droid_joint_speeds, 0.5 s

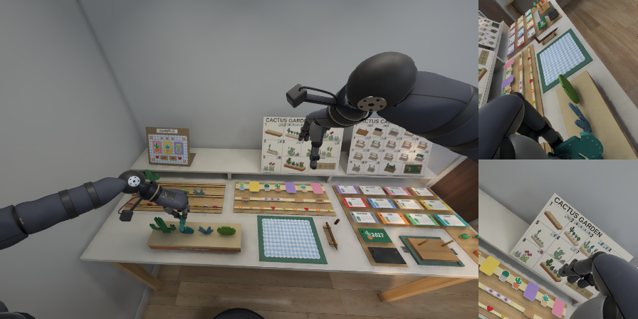R joints 100 46 -71 120 -107 98 -110, 486 -149 467, 0 0 -100, 100 0 0, 96, tips 15 -12 123, 21 106 124, 4 106 125, -13 107 122, -28 104 102. L joints 53 70 -74 106 109 -52 -63, 429 246 164, 0 -6 -100, -13 99 -6, 0, tips 16 -39 124, 16 -53 126, 7 -45 64, -10 -42 58, -22 -42 52. Torso joints 809. Base. Head 5 41. Camera 134 6 728, 75 6 -66, 8 -100 0

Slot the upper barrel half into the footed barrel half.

[0.00, 0.00, 0.00, 0.00, 0.00, 0.00, 0.00, 0.00, 0.000, 0.000, 0.000, 0.000, 0.000, 0.000, 0.000, 0.000, 0.000, 0.000, 0.000, 0.000, 0.000, 0.000, 0.000, -0.08, -0.04, 0.02, -0.11, 0.13, -0.01, -0.25, 1.00, 0.000, 0.000, 0.000, 0.000, 0.000, 0.000, 0.000, 0.000, 0.000, 0.000, 0.000, 0.000, 0.000, 0.000, 0.000, 0.000, 0.000, 0.000, 0.000, 0.00, 0.00]
